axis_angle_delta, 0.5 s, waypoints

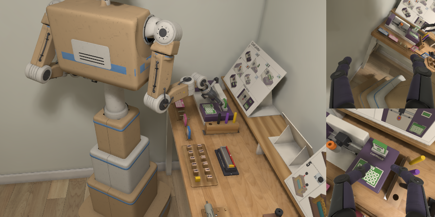R 330 -438 950, 55 -31 -77, -49 -87 -1, 44, tips 0 -30 146, 0 30 147. L 217 156 979, 62 -64 -46, -48 -77 41, 126, tips 0 75 146, 0 -74 147. Base. Camera -937 -727 1805, 73 36 -58, 44 -90 1

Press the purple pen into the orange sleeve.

right position: -8.6 -5.9 0.1; rotation: 0.19 0.46 -0.87 2.9; gripper: 4.3; thumb: 0.0 0.0 0.0; index: 0.0 0.0 0.0
left position: -0.1 -0.1 0.0
base: 0.0 0.0 0.0
